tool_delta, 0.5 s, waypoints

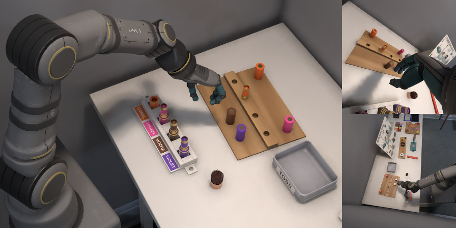R 81 1002 798, -1 100 0, 100 1 -10, 25, tips 13 21 105, 20 58 106, 5 58 105. Base. Camera 1107, 1 80 60, 100 -1 0

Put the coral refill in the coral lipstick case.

R579598523499501475501t500500500i501499500m500500500
